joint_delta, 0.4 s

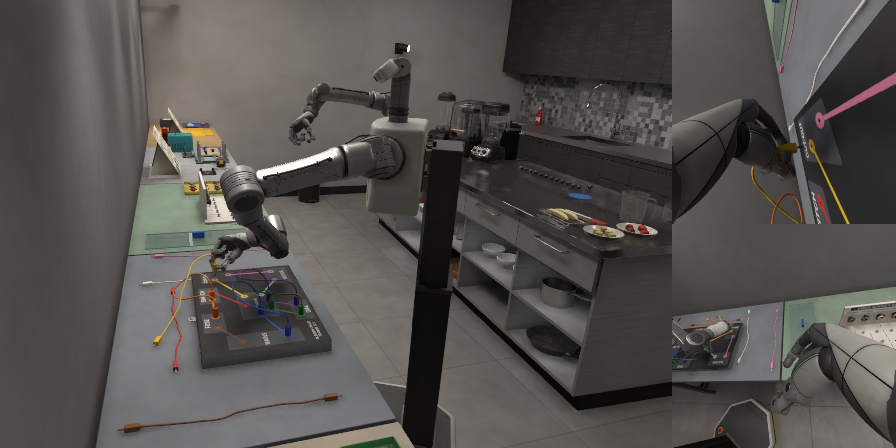R joints 18 102 -4 115 134 -67 27, 466 -373 405, -42 54 -73, 91 29 -31, 14, tips 16 29 122, 18 72 124, 7 47 81, -11 44 71. L joints 70 47 -120 116 -3 -91 76, 597 235 81, 42 68 -60, -87 49 -6, 0, tips 18 -41 122, 20 -64 123, 7 -49 67, -11 -47 59. Torso joints 846. Base. Camera -85 1652 759, 18 -93 -32, -98 -21 4

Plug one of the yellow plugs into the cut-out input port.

R500500500500500500500501t500500500i500501500m500500500r500500501 L500504499502497501500501t502485494i502515492m500500500r500500500 B500500500
